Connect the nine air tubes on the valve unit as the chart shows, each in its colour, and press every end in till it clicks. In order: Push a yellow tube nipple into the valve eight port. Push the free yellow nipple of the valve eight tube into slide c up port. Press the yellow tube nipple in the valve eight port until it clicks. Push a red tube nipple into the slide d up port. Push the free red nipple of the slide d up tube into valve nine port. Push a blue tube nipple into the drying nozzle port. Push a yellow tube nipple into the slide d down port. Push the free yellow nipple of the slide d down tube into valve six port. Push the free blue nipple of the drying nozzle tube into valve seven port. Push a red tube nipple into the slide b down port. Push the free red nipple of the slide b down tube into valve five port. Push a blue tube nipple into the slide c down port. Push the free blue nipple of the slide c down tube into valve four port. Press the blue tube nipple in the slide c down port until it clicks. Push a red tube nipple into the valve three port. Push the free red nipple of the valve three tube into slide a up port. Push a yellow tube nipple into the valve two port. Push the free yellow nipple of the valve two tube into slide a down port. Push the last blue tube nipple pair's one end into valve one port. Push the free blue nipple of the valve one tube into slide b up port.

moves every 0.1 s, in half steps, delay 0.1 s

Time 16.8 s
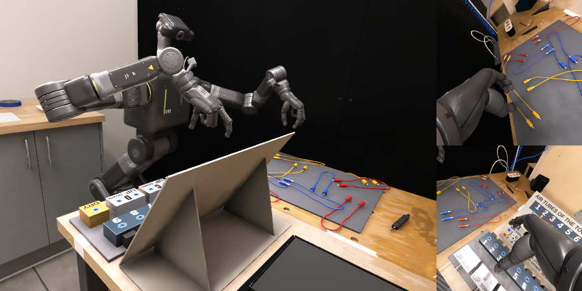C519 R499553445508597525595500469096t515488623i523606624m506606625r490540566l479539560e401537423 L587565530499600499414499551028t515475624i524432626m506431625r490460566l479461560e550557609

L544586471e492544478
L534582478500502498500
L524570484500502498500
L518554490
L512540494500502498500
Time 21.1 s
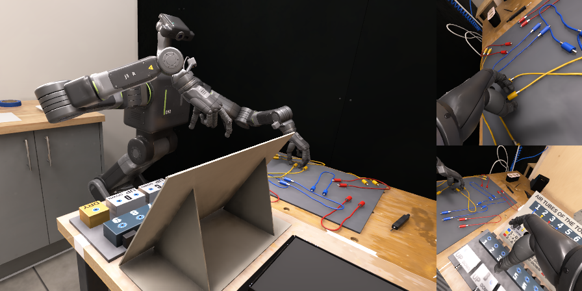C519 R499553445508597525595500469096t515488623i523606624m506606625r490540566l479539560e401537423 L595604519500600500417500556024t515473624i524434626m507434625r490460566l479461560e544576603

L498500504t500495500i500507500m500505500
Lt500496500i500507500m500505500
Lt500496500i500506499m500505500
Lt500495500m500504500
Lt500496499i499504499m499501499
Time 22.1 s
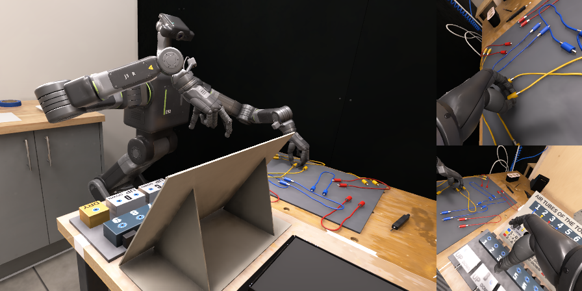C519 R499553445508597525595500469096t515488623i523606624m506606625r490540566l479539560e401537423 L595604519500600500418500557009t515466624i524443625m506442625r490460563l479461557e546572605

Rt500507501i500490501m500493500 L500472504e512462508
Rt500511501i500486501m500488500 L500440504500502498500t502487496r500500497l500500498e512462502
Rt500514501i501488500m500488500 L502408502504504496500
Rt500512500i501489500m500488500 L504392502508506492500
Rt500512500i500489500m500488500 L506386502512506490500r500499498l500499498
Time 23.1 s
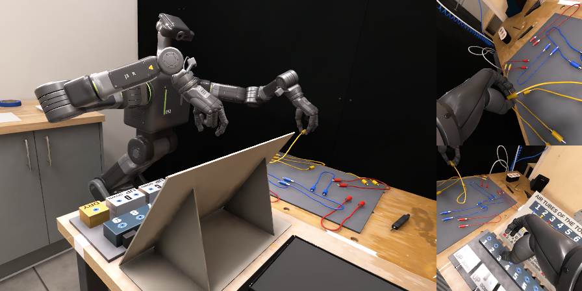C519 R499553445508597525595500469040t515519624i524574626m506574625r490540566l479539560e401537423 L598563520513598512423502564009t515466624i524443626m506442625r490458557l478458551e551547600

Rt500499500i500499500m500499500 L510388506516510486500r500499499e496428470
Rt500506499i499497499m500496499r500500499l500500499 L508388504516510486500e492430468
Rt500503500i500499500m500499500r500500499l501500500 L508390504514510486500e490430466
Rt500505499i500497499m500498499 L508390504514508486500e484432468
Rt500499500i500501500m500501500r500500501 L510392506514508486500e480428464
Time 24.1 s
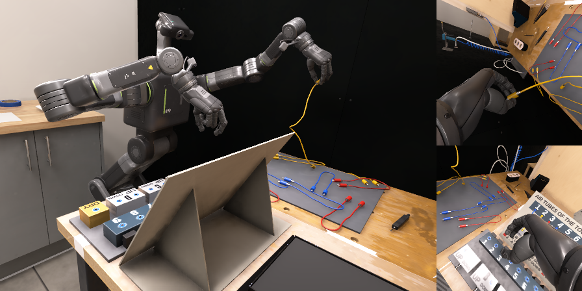C519 R499553445508597525595500469034t515522624i523571625m506571625r490540567l479539560e401536423 L604512521536588531434500575009t515466624i524443626m506442625r490458556l478458551e545513584

L502450506506504494500
L502456506506504494500
L500462504
L494470504
L488464504
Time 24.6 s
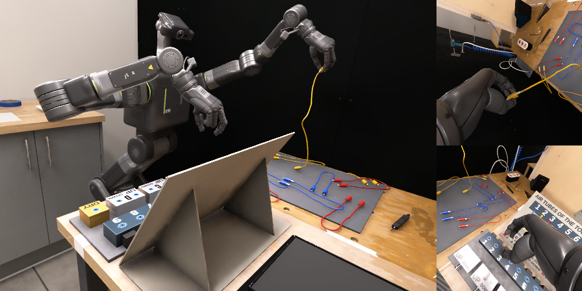C519 R499553445508597525595500469034t515522624i523571625m506571625r490540567l479539560e401536423 L605501522541585534436499577009t515466624i524443626m506442625r490458556l478458551e539504579

L484456508
L480440508
L476434508
L476432506e440450461
R500498504 L480442506
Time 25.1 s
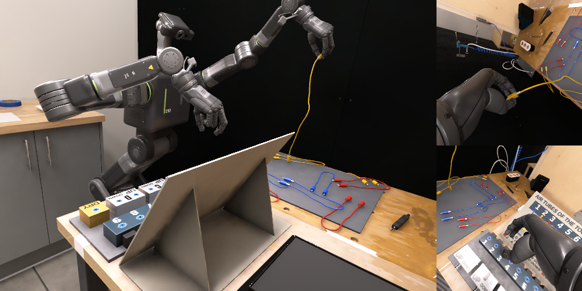C519 R499553445508597525595500469034t515522624i523571625m506571625r490540567l479539560e401536423 L600488523541585534436499577009t515466624i524443626m506442625r490458556l478458551e533496574

R520504520498492494500 L484456508
R546510537494482488500 L486466510e435466455
R569520557490474484500 L490482510e466482478
R581524565488472480500 L494490508e502498506
R585526569490470478500 L496494506e512506514
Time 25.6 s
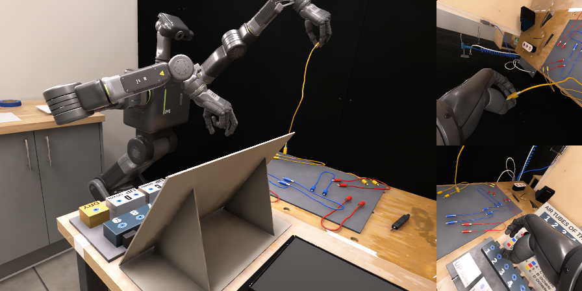C519 R509556453513597522598491482034t515522624i523571625m506571625r490540567l479539560e408538422 L596479524541585534436500577009t515466624i524443626m506442625r490458556l478458551e518486564

R585526569490468476500 L494492506e500498504
R583526567490468476500 L490490504e488496496
R581524567488468476500 L488490504e490494496
R585524569488468476500 L488490504e494496498
R587526571488468478500 L492492506e496498500
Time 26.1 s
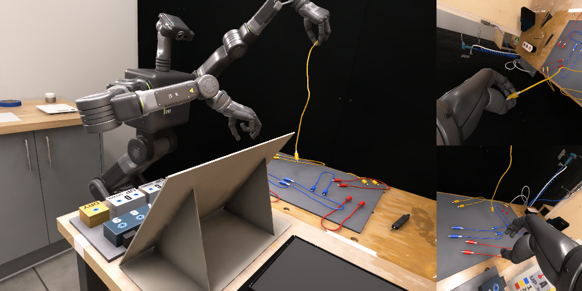C519 R532563469526595518595472512034t515522624i523571625m506571625r490540567l479539560e426542422 L595477524541584534436500577009t515466624i524443626m506442625r490458556l478458551e518486565

R587526571490470478500 L492494506e494498498
R587524571490472478500 L492494506e492496496
R577518567492478482500 L490492504e494498498
R565508563494486488500 L490492504e502498504
R549504553498494494500 L492494506e508502508
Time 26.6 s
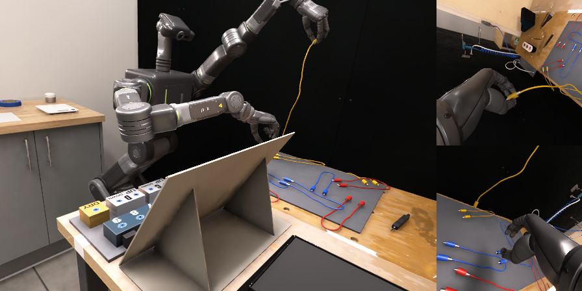C519 R554569487537591517584459536034t515522624i523571625m506571625r490540567l479539560e448548428 L594476524541584534436500577009t515466624i524443626m506442625r490458556l478458551e517485565

R537500544 Le508502510
R520498526500500498500 L496498504
R508498512
hold
hold
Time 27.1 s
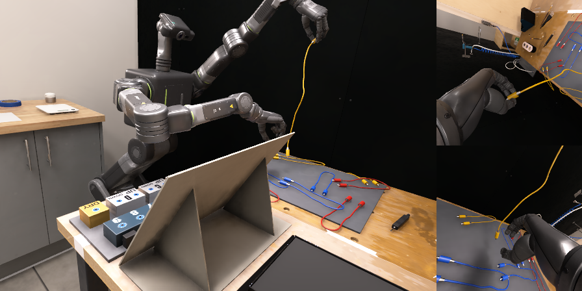C519 R561570494538591518582458538034t515522624i523571625m506571625r490540567l479539560e458549433 L593476525541585534436500577009t515466624i524443626m506442625r490458556l478458551e518485567

hold
hold
hold
hold
L496500504
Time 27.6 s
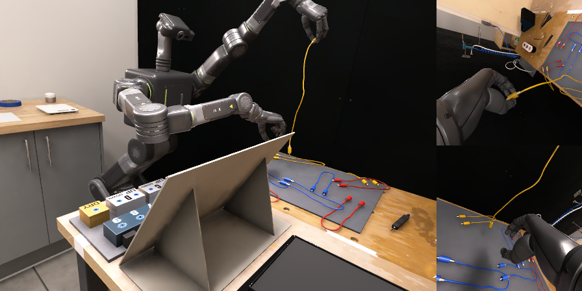C519 R561570494539591518582458538034t515522624i523571625m506571625r490540567l479539560e458549433 L593476525541585534436500577009t515466624i524443626m506442625r490458556l478458551e518485567

hold
hold
hold
Lt503487496m500506497
hold
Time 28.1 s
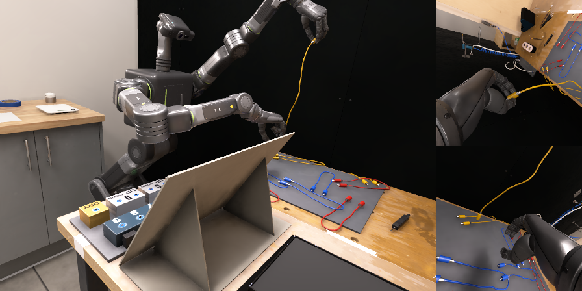C519 R561570494538591518582458538034t515522624i523571625m506571625r490540567l479539560e458549433 L593476525541585534436500577009t515466624i524443626m506442625r490458556l478458551e519485568

hold
hold
L498498504
hold
hold
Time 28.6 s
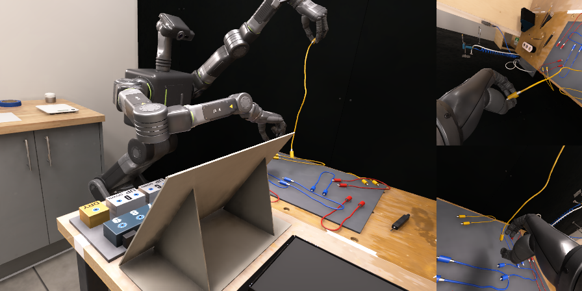C519 R560570494538591518582458538034t515522624i523571625m506571625r490540567l479539560e458549433 L593476525541585534436500577009t516466624i524443626m507442625r490458556l478458551e519485568

hold
hold
hold
hold
hold
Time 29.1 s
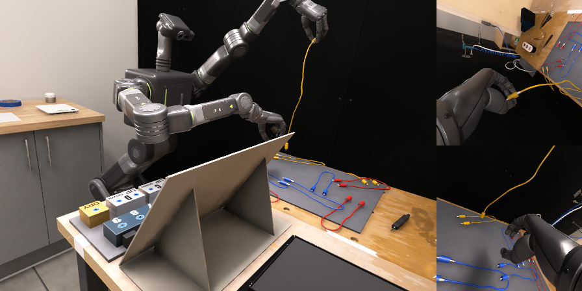C519 R560570494539591518582458538034t515522624i523571625m506571625r490540567l479539560e458549433 L593476525541585534436500577009t516466624i524443626m507442625r490458556l478458551e519485568

hold
hold
hold
hold
hold
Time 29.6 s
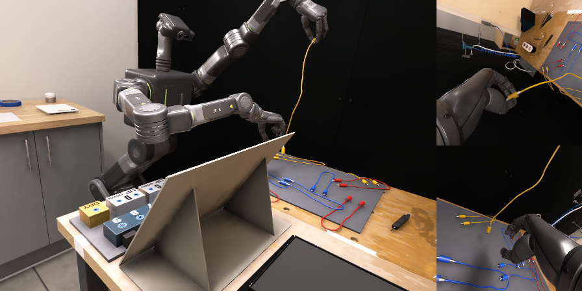C519 R560570494539591518582458538034t515522624i523571625m506571625r490540567l479539560e458549433 L593476525541585534436500577009t516466624i524443626m507442625r490458556l478458551e519485568

hold
hold
hold
hold
hold
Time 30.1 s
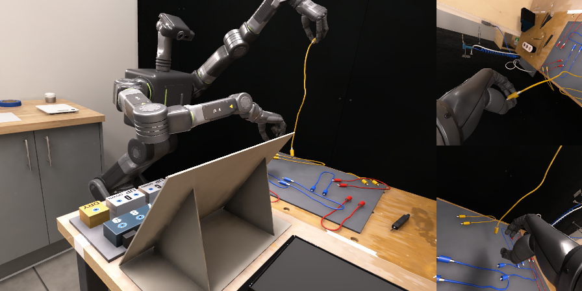C519 R560570494539591518582458538034t515522624i523571625m506571625r490540567l479539560e458549433 L593476525541585534436500577009t516466624i524443626m507442625r490458556l478458551e519485568

hold
Lt501487496
hold
hold
hold
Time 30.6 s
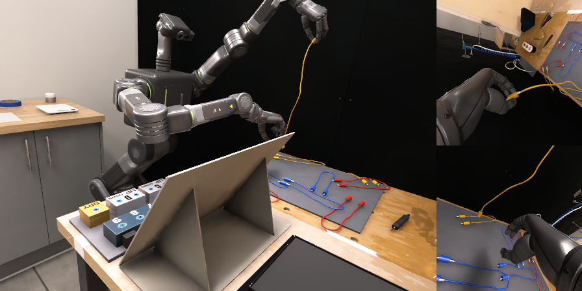C519 R560570494539591518582458538034t515522624i523571625m506571625r490540567l479539560e458549433 L593476525541585534436500577009t516466624i524443626m507442625r490458556l478458551e519485568

hold
hold
hold
hold
hold
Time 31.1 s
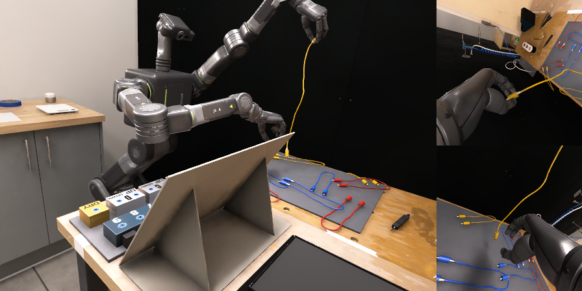C519 R560570494539591518582458538034t515522624i523571625m506571625r490540567l479539560e458549433 L593476525541585534436500577009t516466624i524443626m507442625r490458556l478458551e519485568

hold
hold
hold
hold
hold
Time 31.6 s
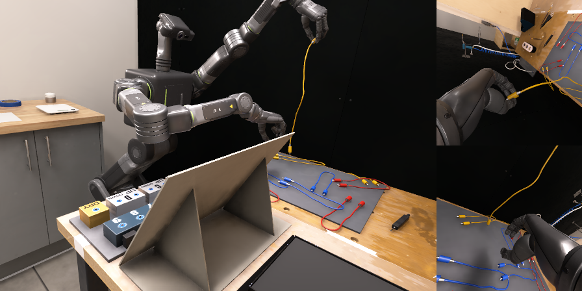C519 R560570494539591518582458538034t515522624i523571625m506571625r490540567l479539560e458549433 L593476525541585534436500577009t516466624i524443626m507442625r490458556l478458551e519485568

hold
hold
hold
hold
hold
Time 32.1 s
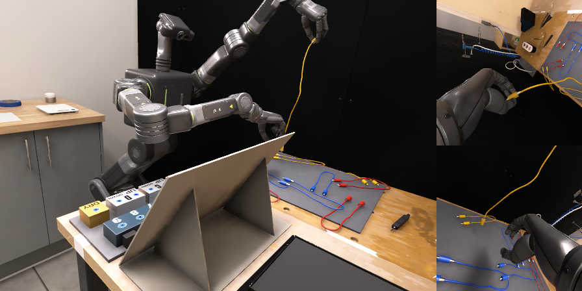C519 R560570494539591518582458538034t515522624i523571625m506571625r490540567l479539560e458549433 L593476525541585534436500577009t516466624i524443626m507442625r490458556l478458551e519485568

hold
hold
hold
hold
hold
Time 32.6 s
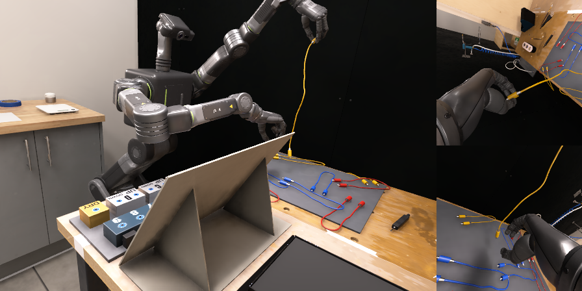C519 R560570494539591518582458538034t515522624i523571625m506571625r490540567l479539560e458549433 L593476525541585534436500577009t516466624i524443626m507442625r490458556l478458551e519485568

hold
hold
hold
hold
hold
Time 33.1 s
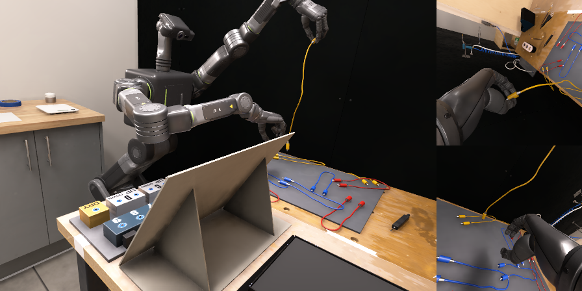C519 R560570494539591518582458538034t515522624i523571625m506571625r490540567l479539560e458549433 L593476525541585534436500577009t516466624i524443626m507442625r490458556l478458551e519485568

hold
hold
hold
hold
hold
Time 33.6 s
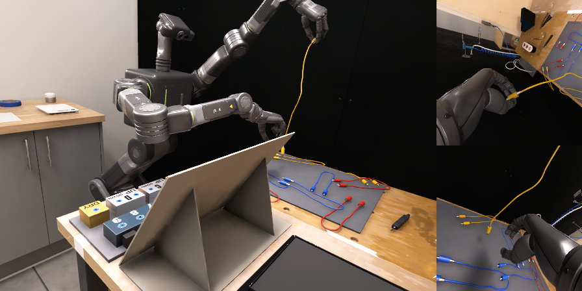C519 R560570494539591518582458538034t515522624i523571625m506571625r490540567l479539560e458549433 L593476525541585534436500577009t516466624i524443626m507442625r490458556l478458551e519485568

hold
hold
hold
hold
hold
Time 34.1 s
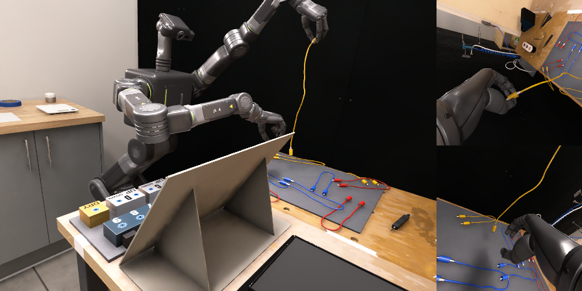C519 R560570494539591518582458538034t515522624i523571625m506571625r490540567l479539560e458549433 L593476525541585534436500577009t516466624i524443626m507442625r490458556l478458551e519485568

Lt500486496m499505498
hold
hold
hold
hold
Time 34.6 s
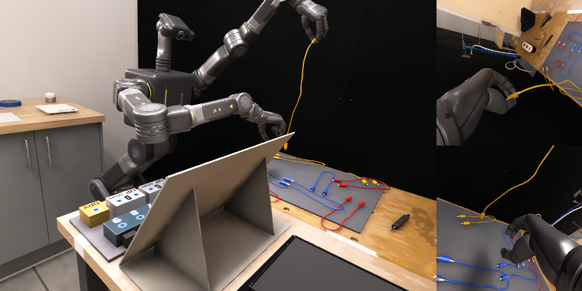C519 R560570494539591518582458538034t515522624i523571625m506571625r490540567l479539560e458549433 L593476525541585534436500577009t515466624i524443626m506442625r490458556l478458551e519485568

hold
hold
hold
hold
hold
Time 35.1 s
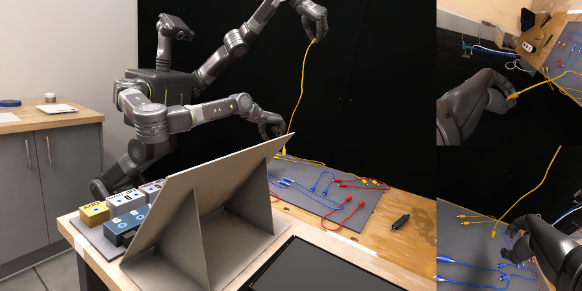C519 R560570494539591518582458538034t515522624i523571625m506571625r490540567l479539560e458549433 L593476525541585534436500577009t515466624i524443626m506442625r490458556l478458551e519485568

hold
hold
hold
hold
hold
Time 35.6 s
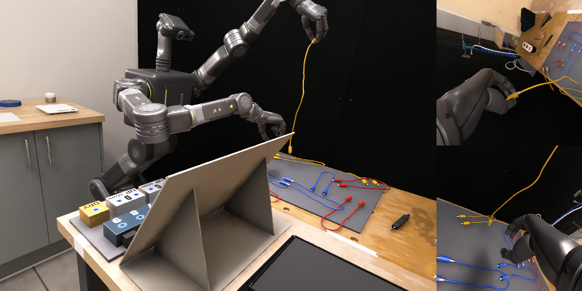C519 R560570494539591518582458538034t515522624i523571625m506571625r490540567l479539560e458549433 L593476525541585534436500577009t515466624i524443626m506442625r490458556l478458551e519485568

hold
hold
hold
Lt502486496
hold
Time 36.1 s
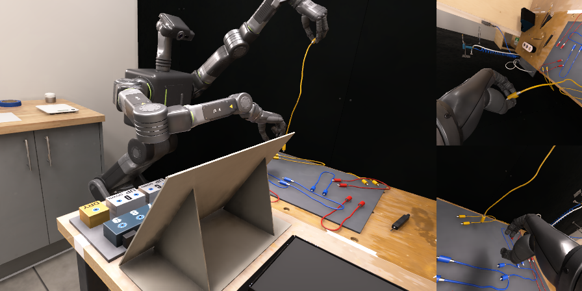C519 R560570494539591518582458538034t515522624i523571625m506571625r490540567l479539560e458549433 L593476525541585534436500577009t515466624i524443626m506442625r490458556l478458551e519485568

hold
hold
hold
hold
hold
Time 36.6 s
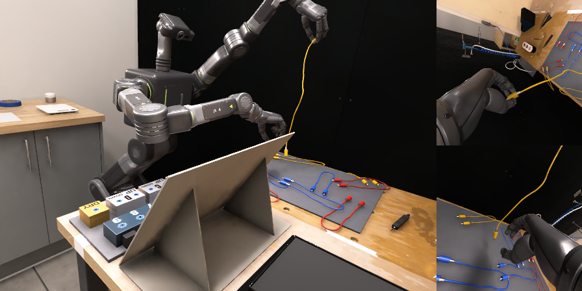C519 R560570494539591518582458538034t515522624i523571625m506571625r490540567l479539560e458549433 L593476525541585534436500577009t515466624i524443626m506442625r490458556l478458551e519485568

hold
hold
hold
hold
hold
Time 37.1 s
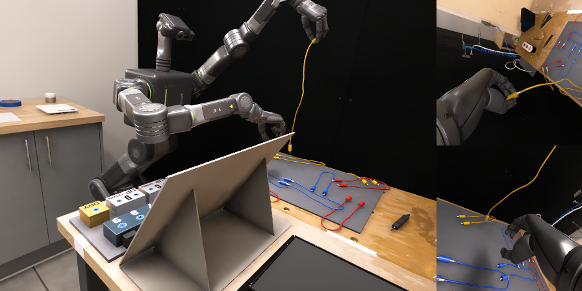C519 R560570494539591518582458538034t515522624i523571625m506571625r490540567l479539560e458549433 L593476525541585534436500577009t515466624i524443626m506442625r490458556l478458551e519485568

hold
hold
hold
hold
hold
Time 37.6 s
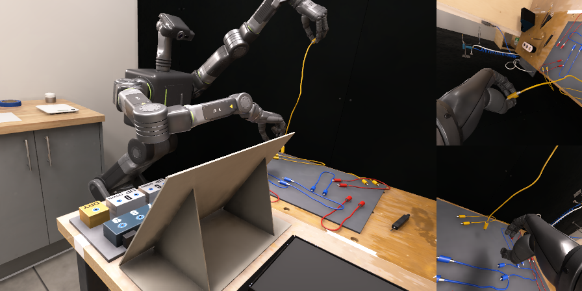C519 R560570494539591518582458538034t515522624i523571625m506571625r490540567l479539560e458549433 L593476525541585534436500577009t515466624i524443626m506442625r490458556l478458551e519485568

hold
hold
hold
hold
hold
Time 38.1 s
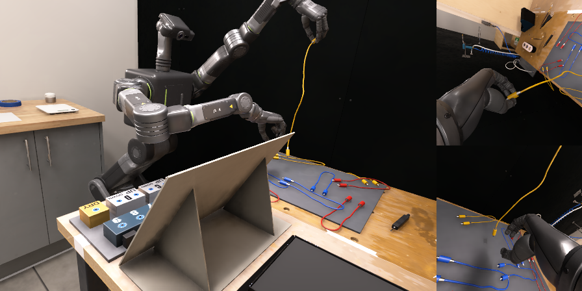C519 R560570494539591518582458538034t515522624i523571625m506571625r490540567l479539560e458549433 L593476525541585534436500577009t515466624i524443626m506442625r490458556l478458551e519485568

hold
hold
hold
hold
hold
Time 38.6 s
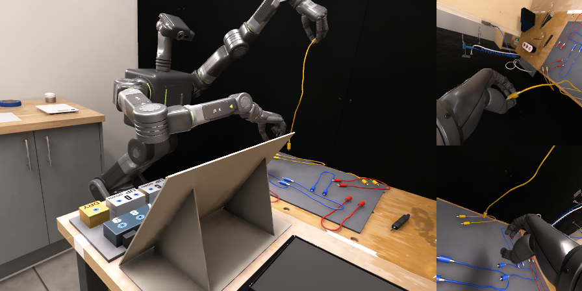C519 R560570494539591518582458538034t515522624i523571625m506571625r490540567l479539560e458549433 L593476525541585534436500577009t515466624i524443626m506442625r490458556l478458551e519485568

hold
hold
hold
hold
hold
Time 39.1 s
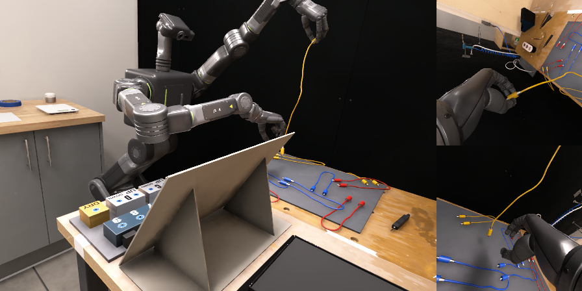C519 R560570494539591518582458538034t515522624i523571625m506571625r490540567l479539560e458549433 L593476525541585534436500577009t515466624i524443626m506442625r490458556l478458551e519485568

hold
hold
hold
hold
hold
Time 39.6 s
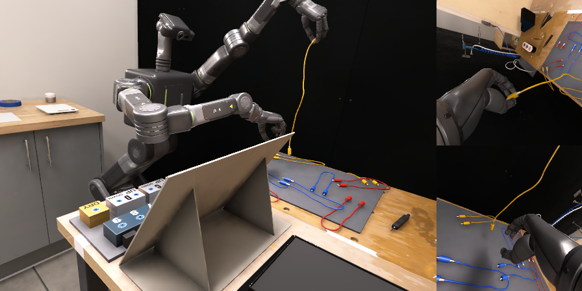C519 R560570494539591518582458538034t515522624i523571625m506571625r490540567l479539560e458549433 L593476525541585534436500577009t515466624i524443626m506442625r490458556l478458551e519485568

hold
hold
hold
hold
hold
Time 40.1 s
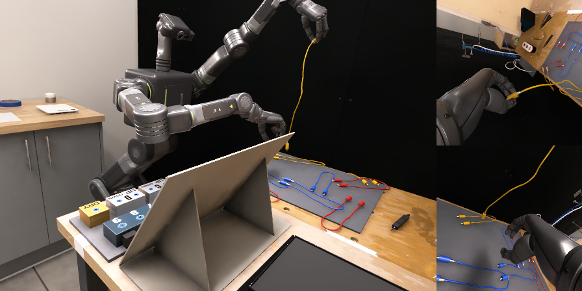C519 R560570494539591518582458538034t515522624i523571625m506571625r490540567l479539560e458549433 L593476525541585534436500577009t515466624i524443626m506442625r490458556l478458551e519485568

hold
hold
hold
Lt502486495m500505498
hold
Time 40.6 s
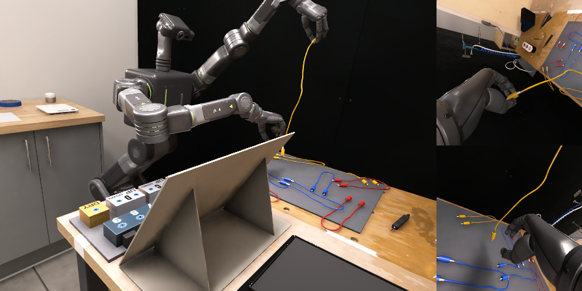C519 R560570494539591518582458538034t515522624i523571625m506571625r490540567l479539560e458549433 L593476525541585534436500577009t515466624i524443626m506442625r490458556l478458551e519485568

hold
hold
hold
hold
hold
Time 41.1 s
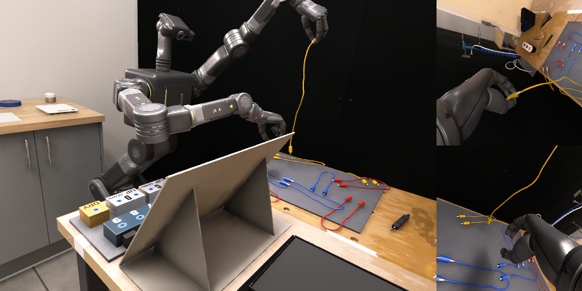C519 R560570494539591518582458538034t515522624i523571625m506571625r490540567l479539560e458549433 L593476525541585534436500577009t515466624i524443626m507442625r490458556l478458551e519485568

hold
hold
hold
hold
hold
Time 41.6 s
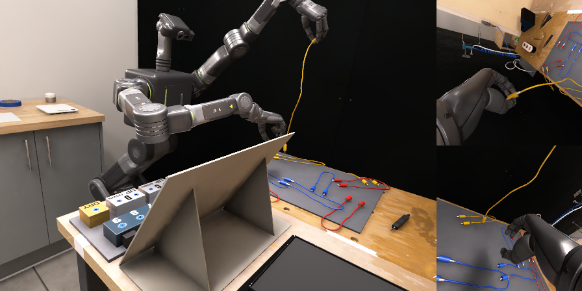C519 R560570494539591518582458538034t515522624i523571625m506571625r490540567l479539560e458549433 L593476525541585534436500577009t515466624i524443626m507442625r490458556l478458551e519485568

hold
hold
hold
hold
hold
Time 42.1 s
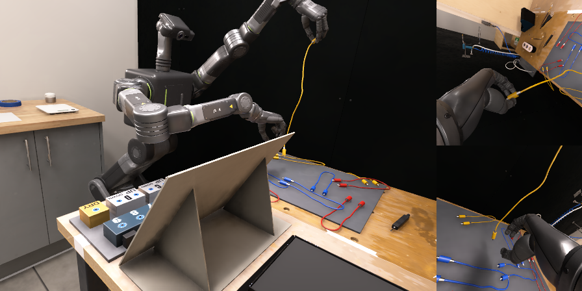C519 R560570494539591518582458538034t515522624i523571625m506571625r490540567l479539560e458549433 L593476525541585534436500577009t515466624i524443626m507442625r490458556l478458551e519485568

hold
hold
hold
hold
hold
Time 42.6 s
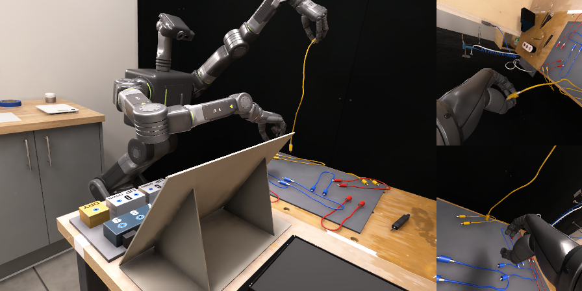C519 R560570494539591518582458538034t515522624i523571625m506571625r490540567l479539560e458549433 L593476525541585534436500577009t515466624i524443626m507442625r490458556l478458551e519485568

hold
hold
hold
hold
hold
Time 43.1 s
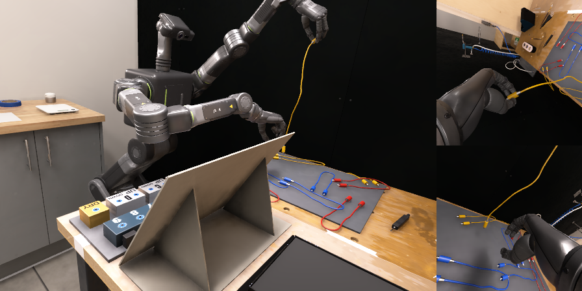C519 R560570494539591518582458538034t515522624i523571625m506571625r490540567l479539560e458549433 L593476525541585534436500577009t515466624i524443626m507442625r490458556l478458551e519485568

hold
hold
hold
hold
hold
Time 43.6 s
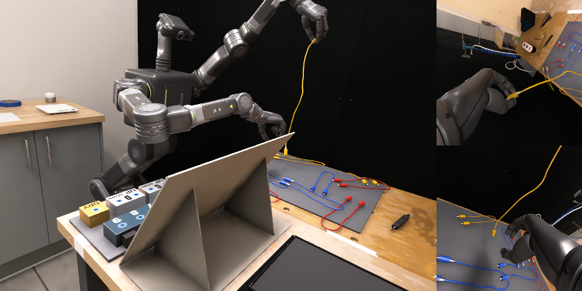C519 R560570494539591518582458538034t515522624i523571625m506571625r490540567l479539560e458549433 L593476525541585534436500577009t515466624i524443626m507442625r490458556l478458551e519485568

hold
hold
hold
hold
hold
